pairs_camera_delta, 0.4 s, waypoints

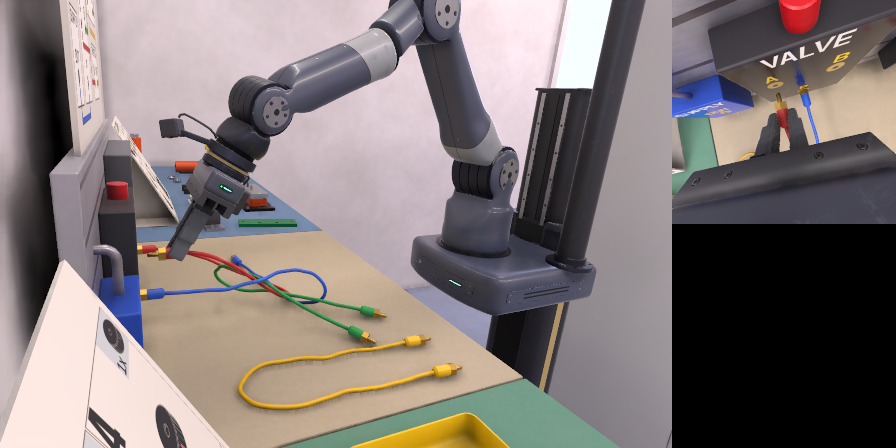R -215 32 591, -51 86 2, -42 -27 87, 14. Base. Camera 1209, 7 -96 -27

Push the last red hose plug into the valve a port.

position x=-13 y=+1 z=-6 grip=-13 | base forward=+0 left=+0 turn_left=+0.0
